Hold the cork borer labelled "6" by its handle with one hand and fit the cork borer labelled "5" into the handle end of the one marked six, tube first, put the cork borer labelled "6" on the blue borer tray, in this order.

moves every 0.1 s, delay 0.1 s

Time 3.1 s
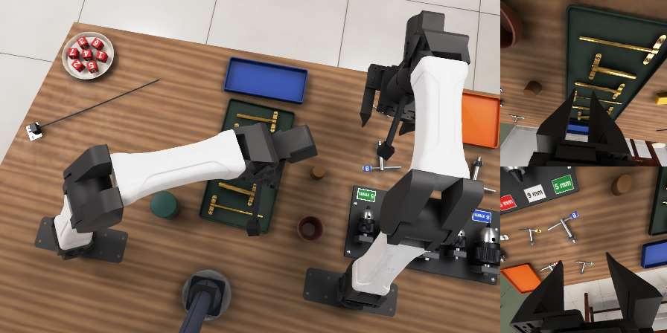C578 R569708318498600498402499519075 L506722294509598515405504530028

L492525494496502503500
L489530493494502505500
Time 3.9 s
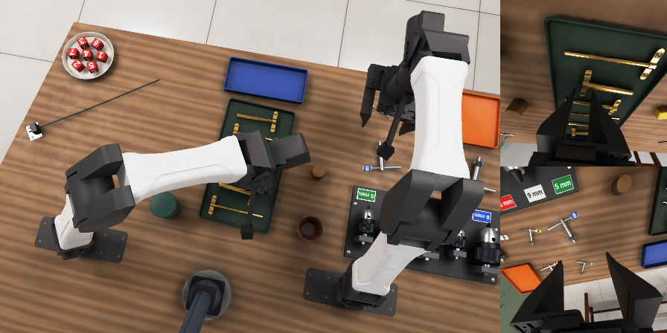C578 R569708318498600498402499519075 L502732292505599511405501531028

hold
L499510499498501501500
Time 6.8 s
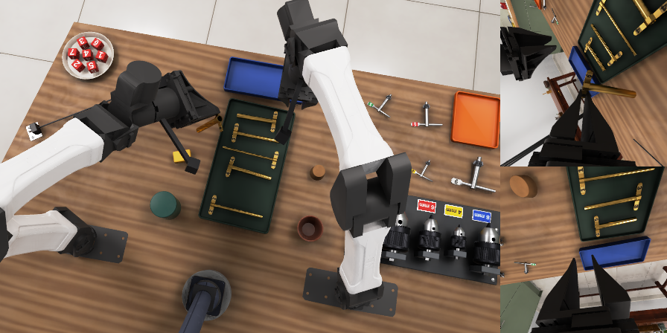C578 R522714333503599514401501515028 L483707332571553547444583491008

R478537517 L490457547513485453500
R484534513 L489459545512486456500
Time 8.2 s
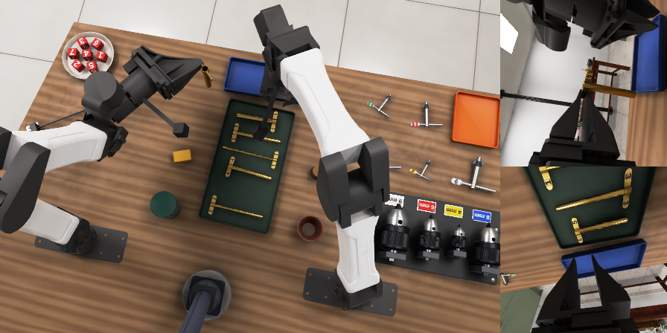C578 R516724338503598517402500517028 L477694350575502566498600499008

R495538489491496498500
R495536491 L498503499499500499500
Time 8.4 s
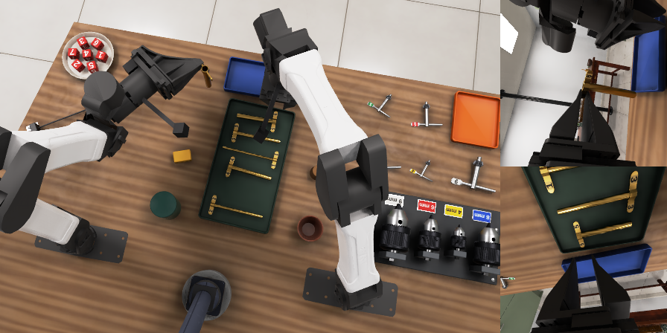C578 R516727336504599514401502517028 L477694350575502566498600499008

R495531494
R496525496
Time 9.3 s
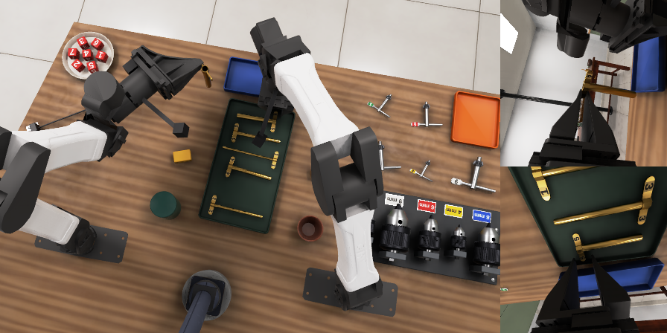C578 R516733336505599512401503516028 L477694350575502566498600499008

R497512496497498500472
hold
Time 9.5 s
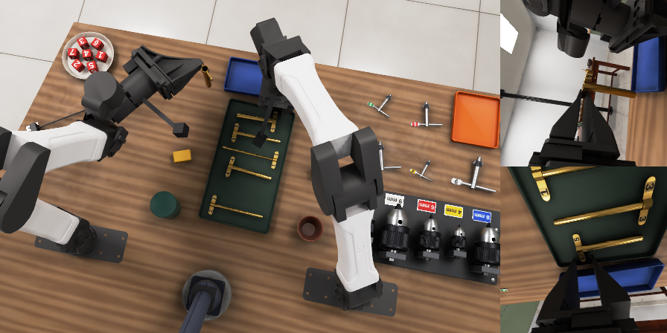C578 R516733336505599512401503515023 L477694350575502566498600499008

hold
hold
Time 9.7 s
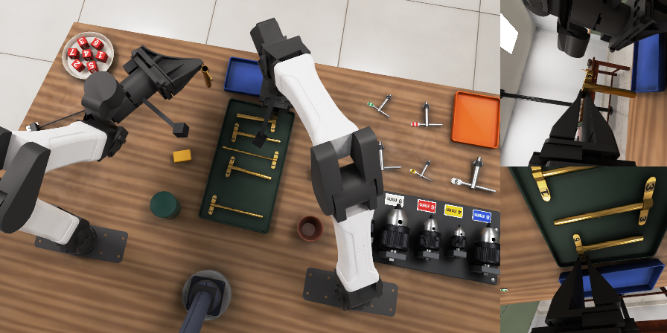C578 R516733336505599512401503515008 L477694350575502566498600499008

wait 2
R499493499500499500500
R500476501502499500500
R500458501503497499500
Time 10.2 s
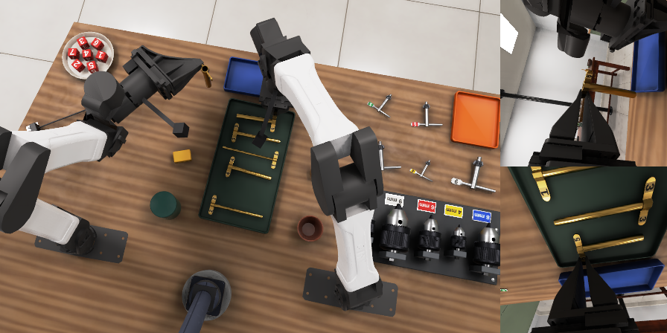C578 R516733336505599512401503515008 L477694350575502566498600499008

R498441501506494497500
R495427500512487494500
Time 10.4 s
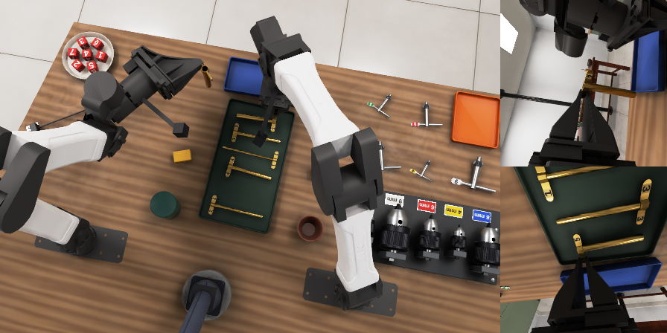C578 R516728337505599513401503515008 L477694350575502566498600499008

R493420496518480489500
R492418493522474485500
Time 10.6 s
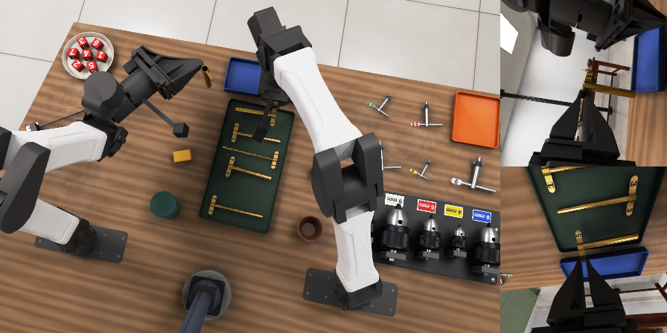C578 R514717337507597522400506506010 L477694350575502566498600499008

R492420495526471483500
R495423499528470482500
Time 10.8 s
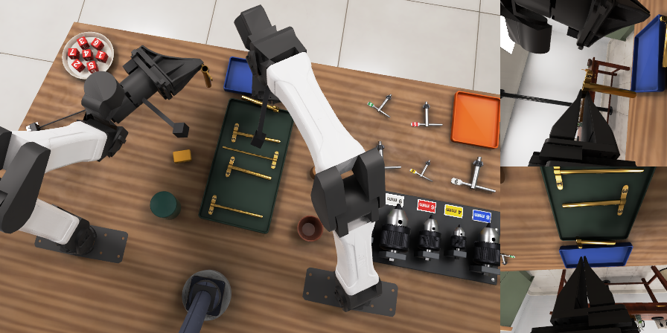C578 R512709335509595531401510496000 L477694350575502566498600499008

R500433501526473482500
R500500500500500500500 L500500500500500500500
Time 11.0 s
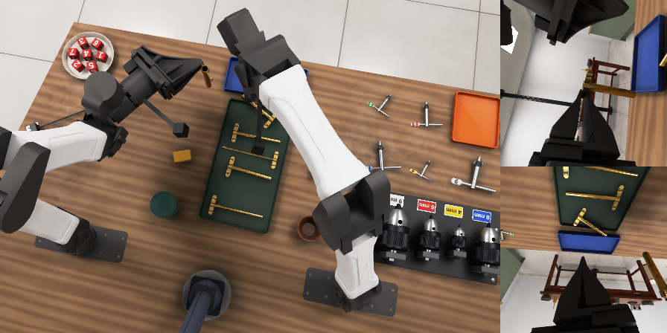C578 R510698334510589544403518485000 L477694350575502566498600499008

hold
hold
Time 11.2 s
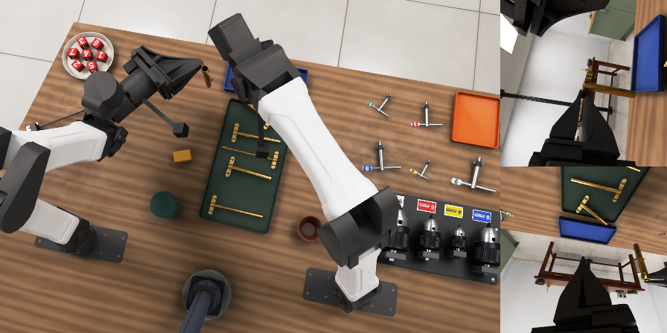C578 R510696335509588546403518484000 L477694350575502566498600499008

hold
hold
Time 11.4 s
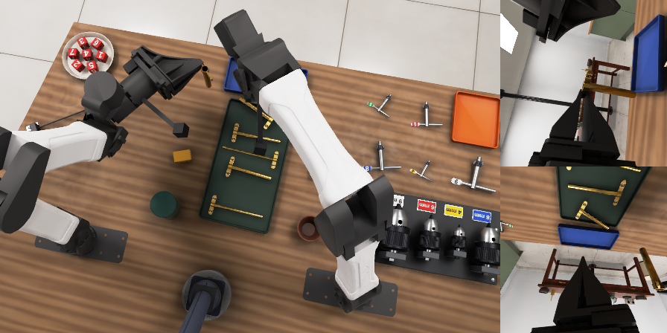C578 R511703335510592539402516489000 L477694350575502566498600499008

R497503497497502502524
R500506497497504502500
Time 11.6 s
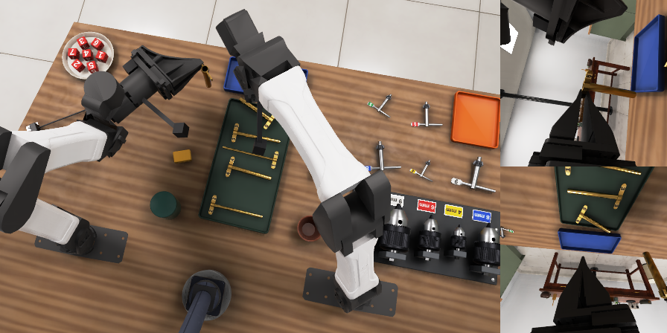C578 R511703335510592538402515489002 L477694350575502566498600499008

R503511497495508501500
R506521495492515503500
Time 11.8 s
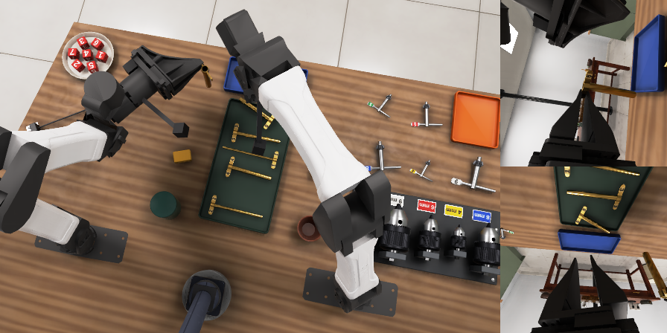C578 R511703335510592538402515491024 L477694350575502566498600499008

R510531493489523505500
R511538493487530508500
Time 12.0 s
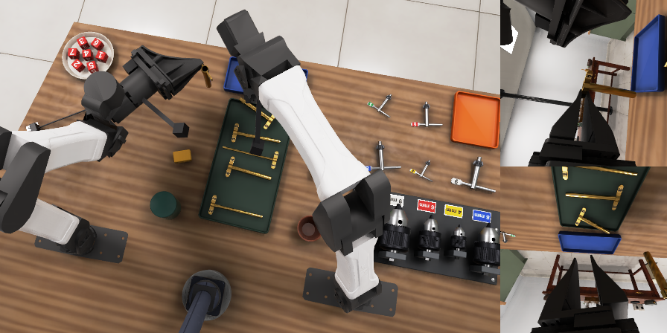C578 R512705335511593535401513497024 L477694350575502566498600499008

R510541494486534511500
R507543498488536513500
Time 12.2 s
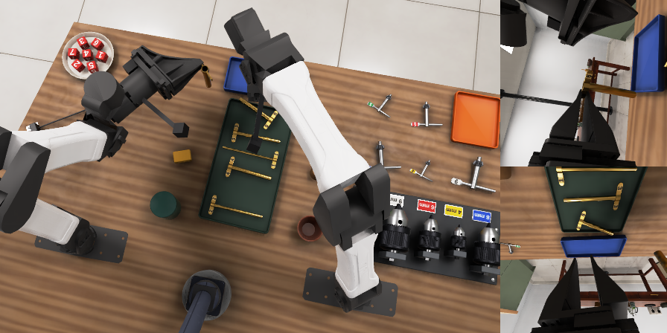C578 R514711335512595528401508514024 L477694350575502566498600499008

R503544503490537515500
R501545504491536515500
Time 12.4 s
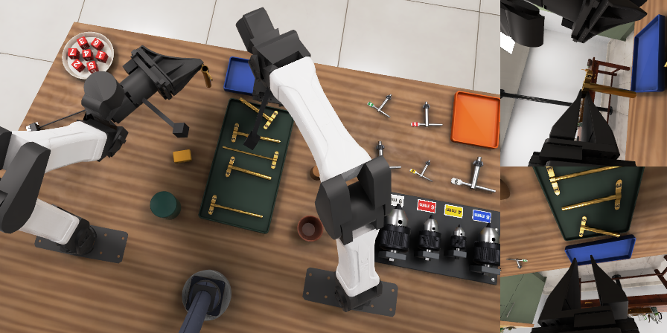C578 R516716334510597521405503530024 L477694350575502566498600499008

R499546504492533514500
R498542503494526511500
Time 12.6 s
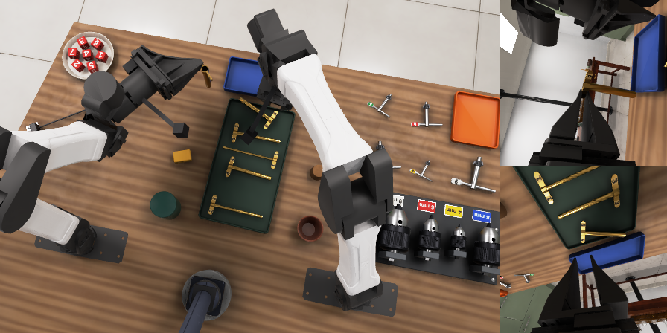C578 R516720335508598518409500541024 L477694350575502566498600499008

R496536502495519508500
R495526503
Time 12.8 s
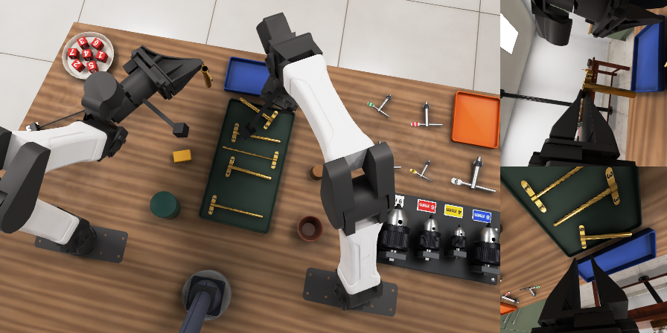C578 R517725334506599513414498551024 L477694350575502566498600499008

R495517504499507504500
hold
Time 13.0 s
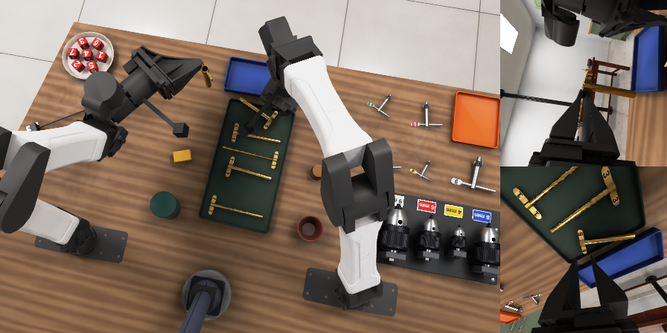C578 R516726335505599513415497553024 L477694350575502566498600499008

hold
hold
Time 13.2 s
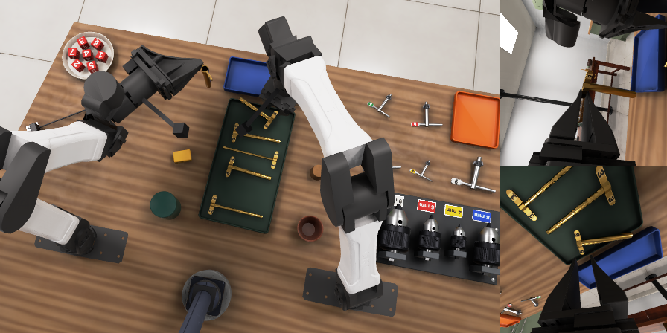C578 R515727335504599514416496554024 L477694350575502566498600499008

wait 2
R501513499497502503500
R501518499497501504500
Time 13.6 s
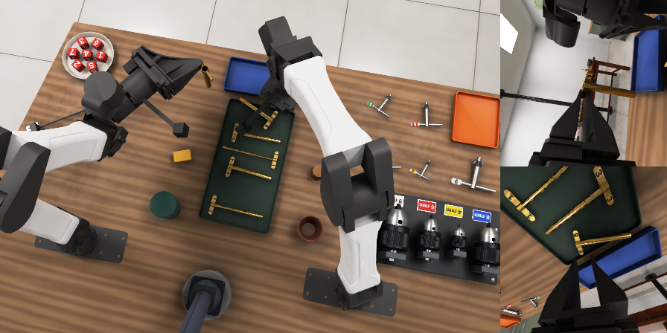C578 R515727335504599514416495554024 L477694350575502566498600499008

R502523499496501505500
R503527499496501504500
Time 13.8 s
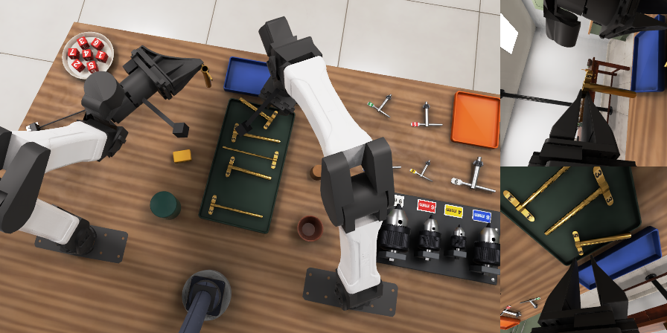C578 R515728335502599514416494554024 L477694350575502566498600499008

R502527500
R500525500
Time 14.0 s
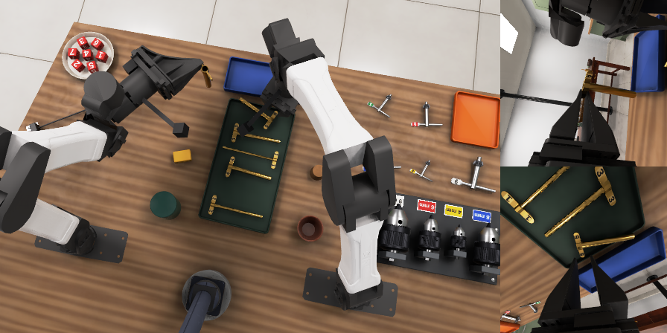C578 R516730335501599513417494555024 L477694350575502566498600499008

R500521500498500502500
hold
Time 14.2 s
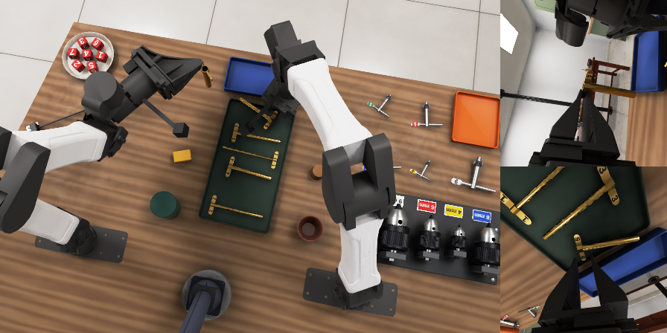C578 R516732335500599512417494555024 L477694350575502566498600499008

hold
hold
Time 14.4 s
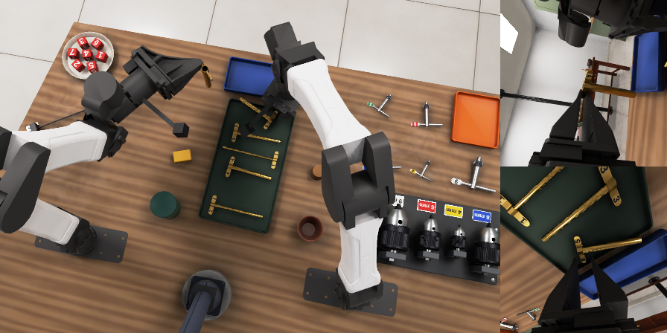C578 R516732335500599512417493555024 L477694350575502566498600499008

R500513500
hold
hold
R500514500
R500515500498500500500
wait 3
R500515500498500500489
